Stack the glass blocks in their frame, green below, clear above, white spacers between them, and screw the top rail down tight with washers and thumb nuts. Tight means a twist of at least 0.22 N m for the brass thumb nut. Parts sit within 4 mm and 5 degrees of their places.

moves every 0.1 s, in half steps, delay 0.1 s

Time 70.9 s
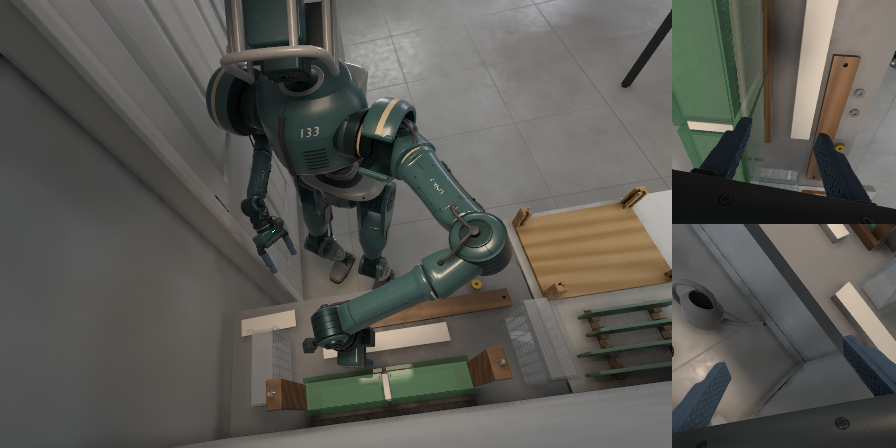C560 R415761359535569437468445423110e400716468 L483711283523597498506500600061e537634307

L420528554505512534500e496512496
L409528547505510534500e485516491
L401526542507510536500e477520488
L402528534507510534500
L408528527507510534500
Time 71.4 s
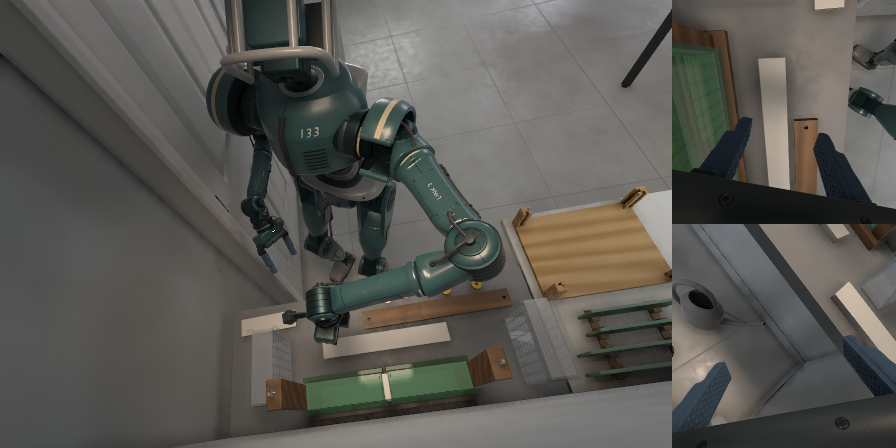C560 R415761359535569437468445423110e400717468 L460718295492600502516500599061e535638306

L417528520507512534500
L427528514509512533500
L436530507509514535500
L448528498509514533500
L460524495506510528500
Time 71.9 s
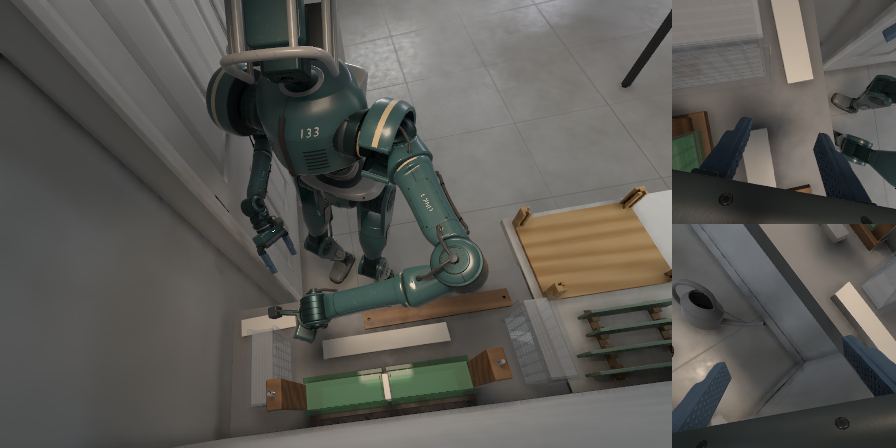C560 R415761359535569437468445423110e400717468 L441725300464593511528499596061e530647304

L471518494506508522500
L484510497503506514500
hold
hold
hold
B500501504
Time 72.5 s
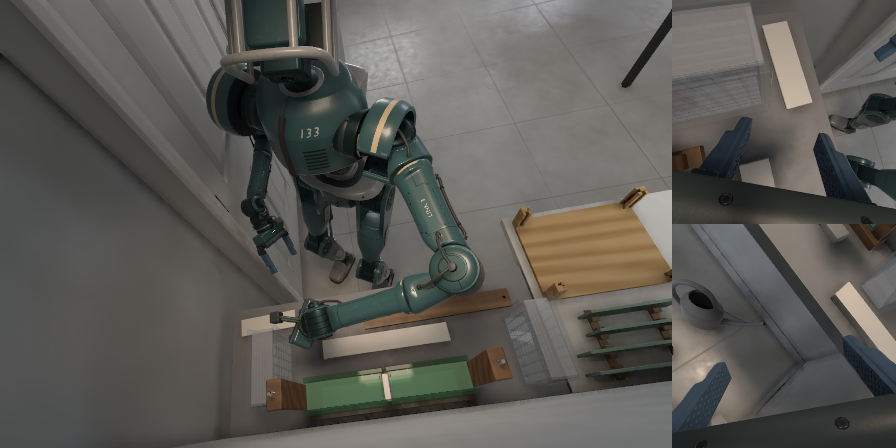C560 R415761359535569437468445423110e400717468 L435728299453587516533500594061e530654304

B499502515
B497504530
B496506546
B495509558
B494510568
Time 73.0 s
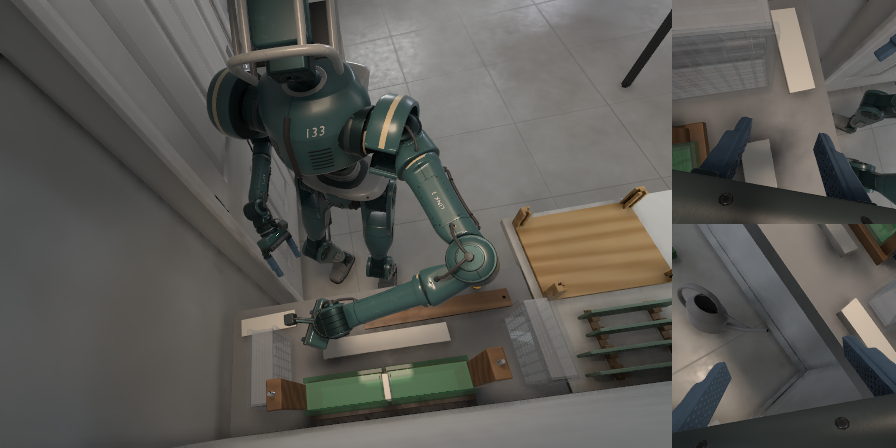C560 R421761356540569440474445420110e398717463 L446728297452587512525500597061e540654310

B493510572
B493510573
B494510568
B495508560
B496506548
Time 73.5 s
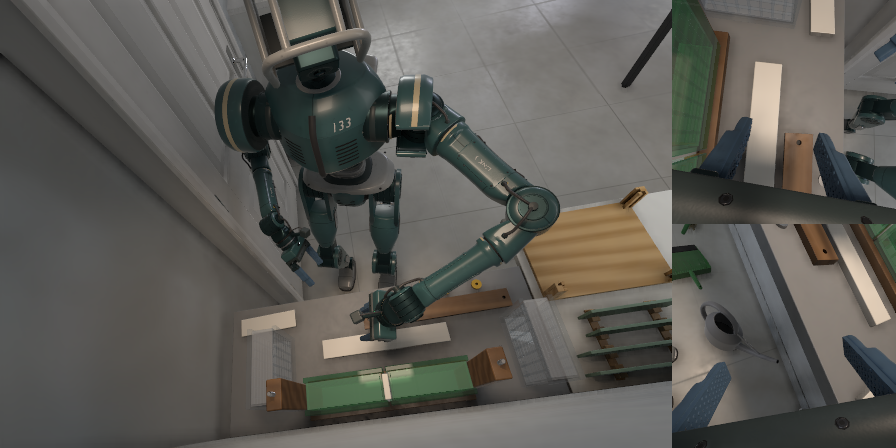C560 R444761348554569452495445416110e394717446 L483728298450587499500500600061e571654334

B497505534
B498503518
hold
hold
hold
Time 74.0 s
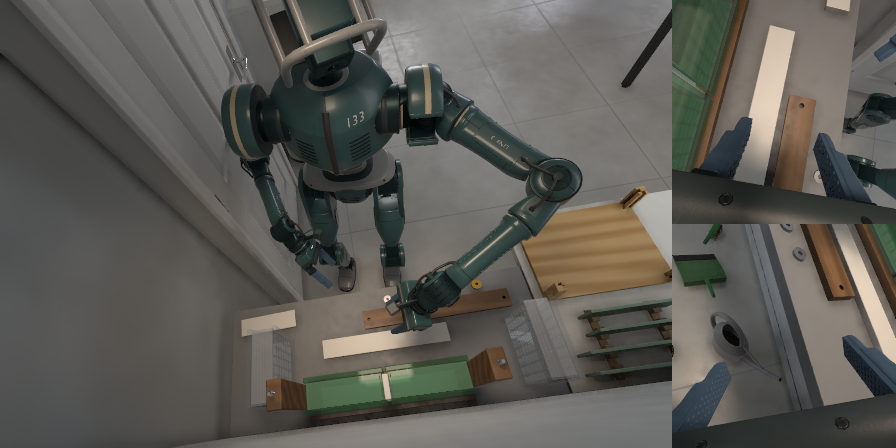C560 R454761347558569458504445416110e394717439 L499728301450586494489500599061e582654346

hold
hold
hold
L501506498
L503534486
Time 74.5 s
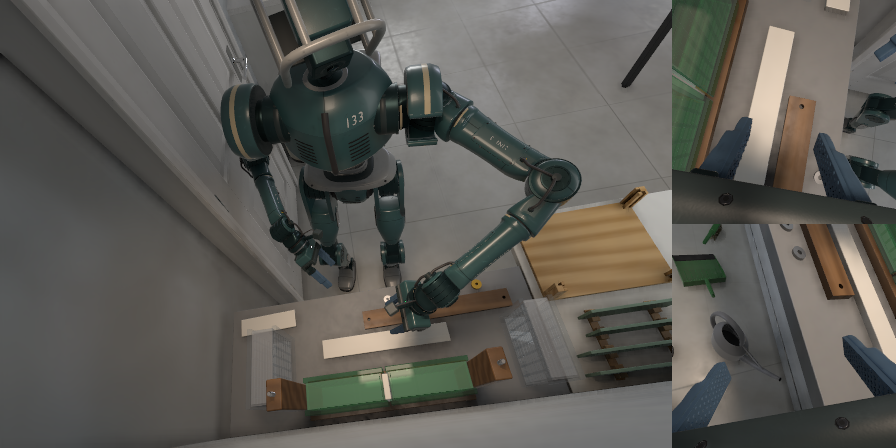C560 R454761347558569458504445416110e394717439 L498728301450587494489500599061e581654346

L506566472
L507582464
L509578465500498500500
L506548479
hold
